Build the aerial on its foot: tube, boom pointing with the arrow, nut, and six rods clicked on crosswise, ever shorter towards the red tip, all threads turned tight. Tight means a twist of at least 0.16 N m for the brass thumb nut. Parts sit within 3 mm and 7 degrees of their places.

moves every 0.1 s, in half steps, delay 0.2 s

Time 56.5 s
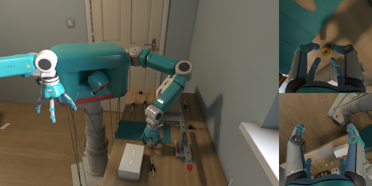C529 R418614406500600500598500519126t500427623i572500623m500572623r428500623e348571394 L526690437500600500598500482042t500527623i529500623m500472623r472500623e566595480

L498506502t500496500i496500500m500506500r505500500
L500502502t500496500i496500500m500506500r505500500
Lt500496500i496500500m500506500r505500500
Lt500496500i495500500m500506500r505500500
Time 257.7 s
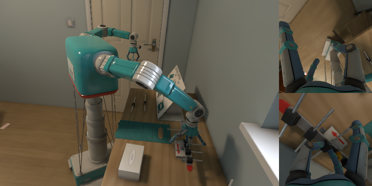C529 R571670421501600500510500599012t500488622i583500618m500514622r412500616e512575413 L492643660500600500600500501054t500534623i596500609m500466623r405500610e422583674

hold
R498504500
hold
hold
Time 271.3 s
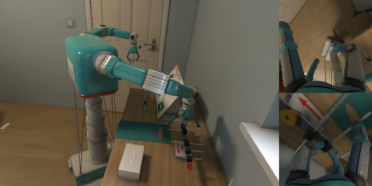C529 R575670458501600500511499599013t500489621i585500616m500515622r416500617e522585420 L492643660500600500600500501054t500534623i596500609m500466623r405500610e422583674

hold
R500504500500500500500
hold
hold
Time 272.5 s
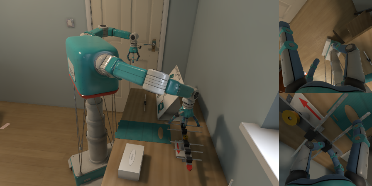C529 R574669458501600501511499599013t500489621i584500617m500515622r417500618e521584419 L493643660500600500600500501054t500534623i596500609m500466623r405500610e422583674

hold
Rt500516489i498500501m500475484r503500502
R498492500t500501500i501500500m500499500r499500500
Rt500499500m500501500r500500501
R498490500t500498500m500502500r501500500
R498480500t500497499i499500500m500503499r501500500
R498470502t500491500i503500498m500507500r497500497
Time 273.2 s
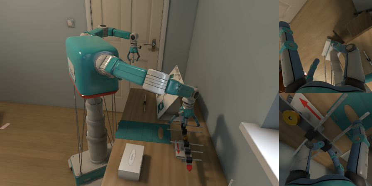C529 R575668458501600501511499599017t500487623i584500617m500517623r416500618e521584419 L493643660500600500600500501054t500534623i596500609m500466623r405500610e422583674

R488458508500498502500t500482501i508500495m500516501r491500494
R475450516500496502500t500484501i509500494m500514501r489500493
R449454536500488500500i508500494r491500494
R424466552500478500500t500496500r495500496
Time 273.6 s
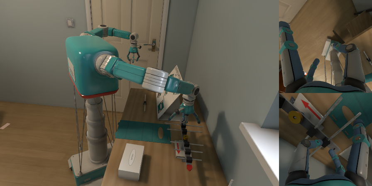C529 R574662459500600500511499599033t500477623i587500616m500524623r414500616e520581419 L493643660500600500600500501054t500534623i596500609m500466623r405500610e422583674

R408478562500466500500t500498500r498500498
R404488567502456500500i503500497r499500499
R405494571502450500500i503500497r497500497
R408500574500446500500i503500497
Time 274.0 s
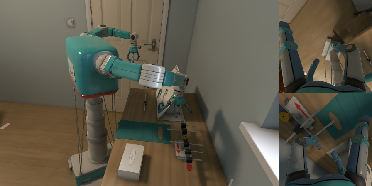C529 R559655469501600500494500600053t500467623i594500611m500533623r406500611e516576416 L493643660500600500600500501054t500534623i596500609m500466623r405500610e422583674

R416506579500446502500
R425510585500448502500r498500498e554540540
R436516591500450500500
R447520597500450500500
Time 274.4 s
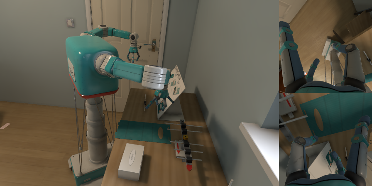C529 R538656486500600500456500590054t500466623i594500611m500534623r406500611e520579419 L493643660500600500600500501054t500534623i596500609m500466623r405500610e422583674

R459526601500448502500r498500498
R468532606502446500500
R478536608502446500500r498500498
R488538609500448500500
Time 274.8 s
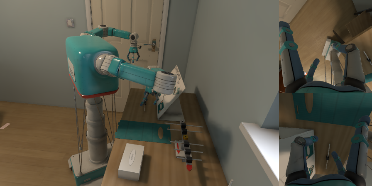C529 R526661507500600500424500566054t500466623i594500611m500534623r407500612e535593437 L493643660500600500600500501054t500534623i596500609m500466623r405500610e422583674

R494540608500450500500r498500498
R495542605500452500500r498500498
R496540597500462498500r498500498
R496536584502476498500
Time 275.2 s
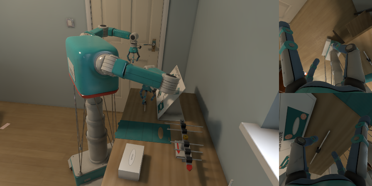C529 R523670531499600499405500531054t500466623i594500611m500534623r408500613e543606462 L493643660500600500600500501054t500534623i596500609m500466623r405500610e422583674

R497532566502486500500
R498528550r496500497
R499522532500498500500
R497514516
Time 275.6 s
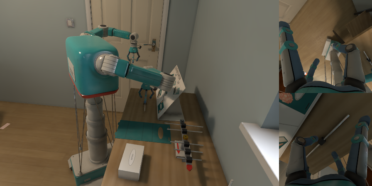C529 R522678550500600499400500510054t500466623i594500611m500534623r410500614e543613482 L493643660500600500600500501054t500534623i596500609m500466623r405500610e422583674

R497506506502500498500r497500497
Rr497500497
Rr497500497
hold
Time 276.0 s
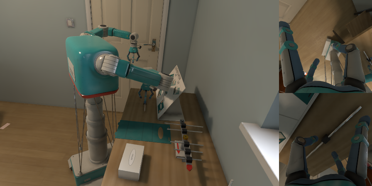C529 R522682555500600499400500509054t500466623i594500611m500534623r406500611e541615487 L493643660500600500600500501054t500534623i596500609m500466623r405500610e422583674

hold
R498506498500498500500t500505500m500494500r497500497
R498514498500496500500
R498518498500496500500
R498516500t500505500m500494500
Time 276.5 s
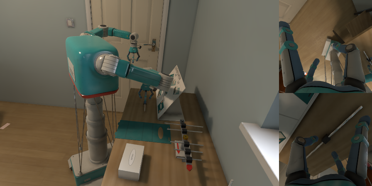C529 R522683555500600500400500508052t500467623i594500611m500533623r407500611e541616486 L493643660500600500600500501054t500534623i596500609m500466623r405500610e422583674

R498516500500498500500m500494500
R500516500t500504500i502500498m500494500
R500516500t500505500m500494500
R498516500m500494499
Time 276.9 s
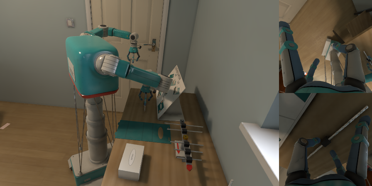C529 R522687555500600500400500506038t500474623i594500611m500526623r407500612e540618487 L493643660500600500600500501054t500534623i596500609m500466623r405500610e422583674

R498512500t500504500m500494499
R498508498t500505500i503500497m500494500
hold
Rt500505500m500495500
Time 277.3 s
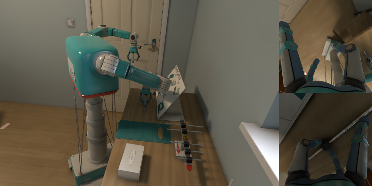C529 R522691555500600500400500506027t500479623i593500611m500519623r407500612e539620487 L493643660500600500600500501054t500534623i596500609m500466623r405500610e422583674

Rt500505500m500494500
Rt500505500m500497500
Rt500506496i503500497m500489494r497500497
Rt500519488i501500499m500471479r499500499
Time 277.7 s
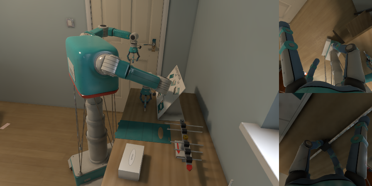C529 R522692554500600500400500506017t500484623i593500611m500515624r407500612e539620487 L493643660500600500600500501054t500534623i596500609m500466623r405500610e422583674

Rt500529477i498500501m500460461r502500501
Rt500531475i496500503m500460458r504500503
R498496500t500531475i496500503m500460459r504500503
R498484500i497500502r502500502e506486503
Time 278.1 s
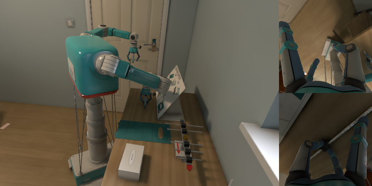C529 R522692554500600500400500506013t500485622i591500613m500512622r409500613e539620487 L493643660500600500600500501054t500534623i596500609m500466623r405500610e422583674

R500466500500502500500r502500501
R500440498500512500500i498500501
R499418496500524500500
R500402490500548500500r506500504
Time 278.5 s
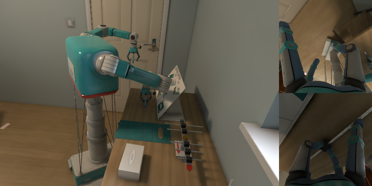C529 R522689554500600500400500506013t500486622i586500617m500512622r412500616e540618487 L493643660500600500600500501054t500534623i596500609m500466623r405500610e422583674

R501392484498570500500
R500392474498580500500
R500400464500582500500
R502414450500578502500r504500503
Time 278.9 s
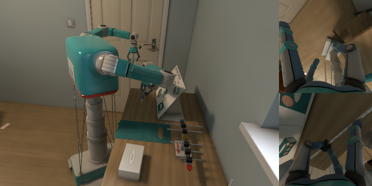C529 R523668553500600500408500540013t500486622i585500618m500512622r413500616e544609484 L493643660500600500600500501054t500534623i596500609m500466623r405500610e422583674

R504426440498574502500
R501444431498570500500
R503458421500570500500r503500502
R505476408500572500500
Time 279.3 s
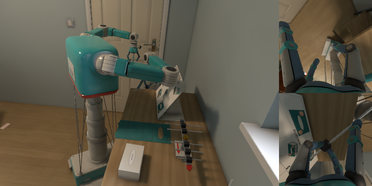C529 R523649542500600500447500585013t500486622i585500618m500512622r413500616e545600474 L493643660500600500600500501054t500534623i596500609m500466623r405500610e422583674

R507488396500570502500
R517494389500550502500
R529498387498528500500
R545498390498512500500e430446385 Le502500500
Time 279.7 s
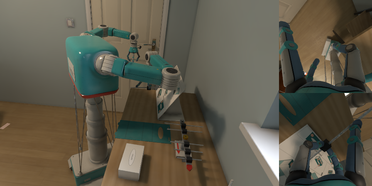C529 R525643522500600501498499600013t500486622i585500618m500512622r413500616e542595452 L493643660500600500600500501054t500534623i596500609m500466623r405500610e422583674

R560498397e427440403
R575498407500500500500
R585498419
R597500429
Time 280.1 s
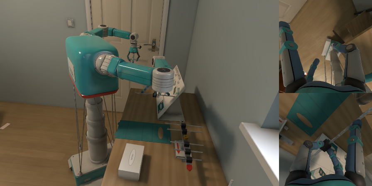C529 R535643498500600500510500599013t500486622i585500618m500512622r413500616e528584427 L493643660500600500600500501054t500534623i596500609m500466623r405500610e422583674

R602504436
R599514442
R592526449
R574544458
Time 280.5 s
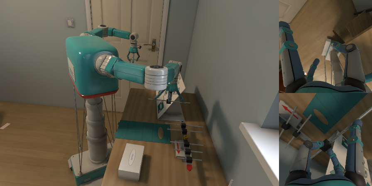C529 R556644482499600500511500599013t500486622i585500618m500512622r413500616e521580420 L493643660500600500600500501054t500534623i596500609m500466623r405500610e422583674

R558558467
R536560478
R518554489
R505540495
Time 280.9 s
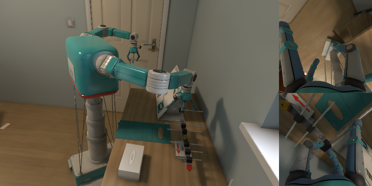C529 R573653473499600500510500599013t500486622i585500618m500512622r413500616e524586422 L493643660500600500600500501054t500534623i596500609m500466623r405500610e422583674

R500524498
R498508500
hold
hold
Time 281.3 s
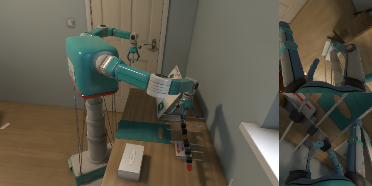C529 R576663471499600500510500599013t500486622i585500618m500512622r413500616e525591423 L493643660500600500600500501054t500534623i596500609m500466623r405500610e422583674

hold
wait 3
R500502500
R500508498500502500500
R500512498
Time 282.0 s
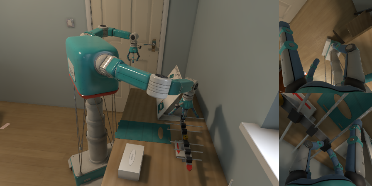C529 R576663471499600500510500599013t500486622i585500618m500512622r413500616e525591423 L493643660500600500600500501054t500534623i596500609m500466623r405500610e422583674

R500512500500502498500
R498512500
R498512500
R498512498
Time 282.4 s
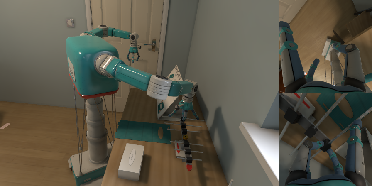C529 R576667471500600500512500599013t500486622i585500618m500512622r413500616e526592424 L493643660500600500600500501054t500534623i596500609m500466623r405500610e422583674

R498510498
R498506500
hold
hold
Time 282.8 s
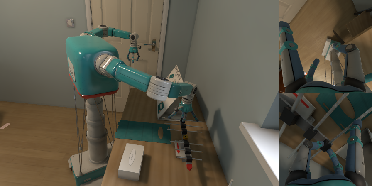C529 R576669471500600500512500599013t500486622i585500618m500512622r413500616e526594424 L493643660500600500600500501054t500534623i596500609m500466623r405500610e422583674

hold
R498500500
R498504500
R498508500
R498512500
R498516500
R498520500
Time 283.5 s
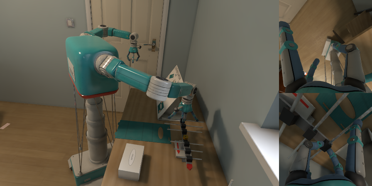C529 R576670471501600500512500599013t500486622i585500617m500512622r413500616e526594424 L493643660500600500600500501054t500534623i596500609m500466623r405500610e422583674

R498520500
R498526500
R498530500
R502500498
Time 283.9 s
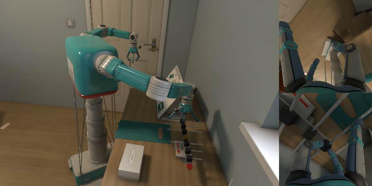C529 R576670471501600500512500599013t500486622i586500617m500512622r413500616e526595424 L492643660500600500600500501054t500534623i596500609m500466623r405500610e422583674

R500500498
R500506500
hold
hold
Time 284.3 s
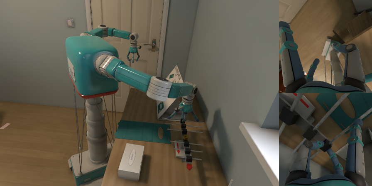C529 R577670471500600500512500599013t500486622i585500617m500512622r413500616e526595424 L493643660500600500600500501054t500534623i596500609m500466623r405500610e422583674

hold
R496498499
R496492499
R498490500
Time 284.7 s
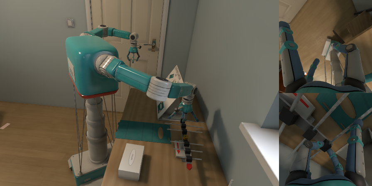C529 R576670471500600500512500599013t500486622i585500617m500512622r413500616e526594424 L493643660500600500600500501054t500534623i596500609m500466623r405500610e422583674

R498488500
hold
R500494500
hold
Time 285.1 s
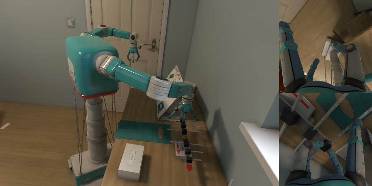C529 R576669471500600500512500599013t500486622i585500617m500512622r413500616e526594424 L493643660500600500600500501054t500534623i596500609m500466623r405500610e422583674

hold
Rt500524483i501500500m500466471r499500500
R500494500t500509496m500486493r501500500
R500492500t500499500m500501500r501500500
R498490500t500498500i499500501m500502500r501500500
R498482500t500498499i498500501m500503499r502500502
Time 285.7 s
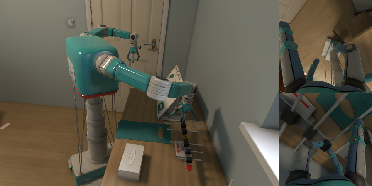C529 R576668471500600500512500599015t500485623i586500617m500513623r413500616e526593424 L493643660500600500600500501054t500534623i596500609m500466623r405500610e422583674

R498474500t500497499i499500501m500503499r500500501
R494466497t500488500i505500496m500514500r497500498
R489460496500498502500t500484501i508500494m500518501r493500495
R477458494500492502500t500488501i506500495r492500494
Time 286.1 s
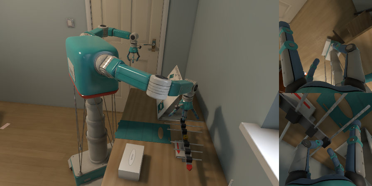C529 R576665471500600500512500599022t500481622i583500619m500516622r414500617e525592423 L493643660500600500600500501054t500534623i596500609m500466623r405500610e422583674

R464458488500486500500i510500492
R448458483500478500500m500504500r497500497
R435458479500470500500t500499500r496500497
R423456475502466500500i506500495
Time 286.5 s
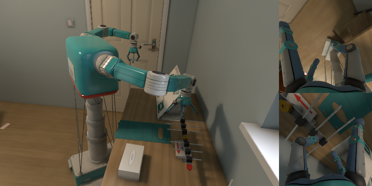C529 R570656469500600500504500600052t500467623i589500615m500532623r407500612e522586420 L493643660500600500600500501054t500534623i596500609m500466623r405500610e422583674

R418456472502464500500i503500497
R421462475500468500500i503500497
R433468478500476502500
R452478484500486502500
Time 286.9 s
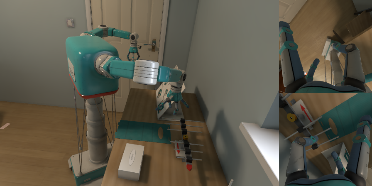C529 R553647464500600500478500598053t500466623i594500610m500533623r404500609e510571413 L493643660500600500600500501054t500534623i596500609m500466623r405500610e422583674

R471486491
R485492495
hold
hold
